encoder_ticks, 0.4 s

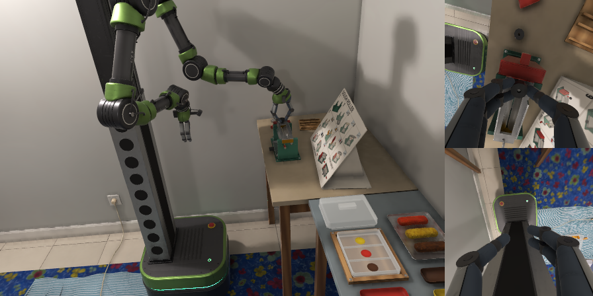R joints -66 -38 123 20 -50 148, 145 -16 962, -1 -4 -100, 0 -100 4, 28, tips 0 -24 146, 12 22 147, -12 22 147. L joints -17 12 76 -21 -53 -148, 598 118 938, -1 0 -100, 99 15 -1, 16, tips 0 19 145, 12 -15 146, -12 -13 146. Torso joints 830. Base. Camera 406 -1361 1659, -7 86 -50, 99 1 -12
1303,1614,3446,2271,1478,3730,28,0,-24,146,12,22,147,-12,22,147,1859,2188,2910,1813,1448,365,16,0,19,145,12,-15,146,-12,-13,146,830,0,0,2048

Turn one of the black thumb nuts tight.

1302,1614,3446,2270,1478,3730,29,0,-23,146,12,22,147,-12,22,147,1872,2176,2925,1893,1494,223,1,0,6,140,12,-8,143,-12,-8,144,830,0,0,2048
